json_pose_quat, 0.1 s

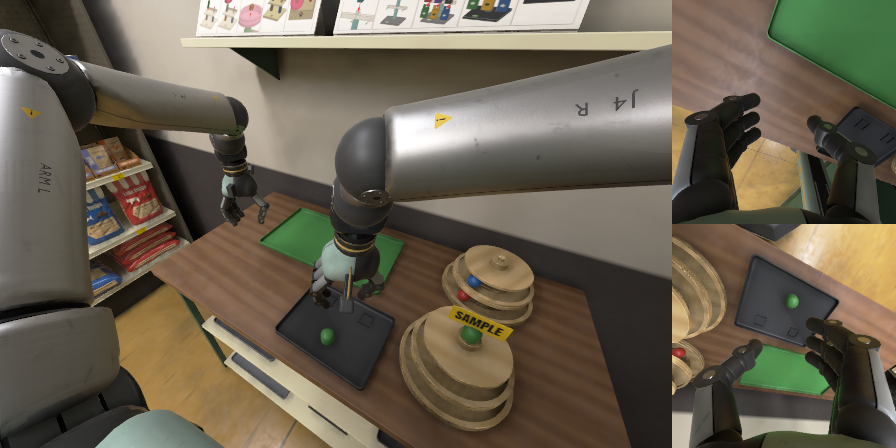R 403 143 229, 10 12 -99, -38 92 7, 49, tips 0 -34 145, 23 33 146, 0 33 147, -23 33 147. L 558 515 194, 1 0 -100, 28 -96 0, 55, tips 0 37 144, 23 -35 146, 0 -36 146, -23 -35 146. Base. Camera 134 39 607, 73 33 -60, 41 -91 0
{"right": {"position": [0.403, 0.143, 0.229], "rotation": [0.062, -0.192, 0.978, 0.049], "gripper": 0.049, "thumb": [0.000, -0.034, 0.145], "index": [0.023, 0.033, 0.146], "middle": [0.000, 0.033, 0.147], "ring": [-0.023, 0.033, 0.147]}, "left": {"position": [0.558, 0.515, 0.194], "rotation": [0.001, -0.990, -0.142, -0.003], "gripper": 0.055, "thumb": [0.000, 0.037, 0.144], "index": [0.023, -0.035, 0.146], "middle": [0.000, -0.036, 0.146], "ring": [-0.023, -0.035, 0.146]}, "base": [0.000, 0.000, 0.000]}

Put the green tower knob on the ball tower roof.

{"right": {"position": [0.403, 0.153, 0.185], "rotation": [0.072, -0.213, 0.973, 0.058], "gripper": 0.050, "thumb": [0.000, -0.035, 0.145], "index": [0.023, 0.033, 0.147]}, "left": {"middle": [0.000, -0.037, 0.146]}, "base": [0.000, 0.000, 0.001]}
